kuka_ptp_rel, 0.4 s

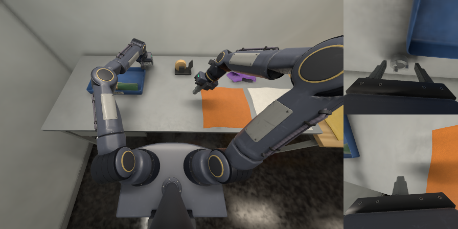R joints -6 23 -5 103 9 53 -3, 447 -134 964, 0 43 -90, -1 -90 -43, 0. L joints 9 73 41 37 -70 56 21, 786 190 885, 49 0 -87, 1 100 0, 78. Torso joints 495. Base. Head 0 63. Camera 37 0 1489, 45 0 -89, 0 -100 0

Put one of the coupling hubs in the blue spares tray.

L: PTP_REL {A1 -0.83, A2 2.67, A3 -0.09, A4 -4.03, A5 0.42, A6 -0.28, A7 -2.05}
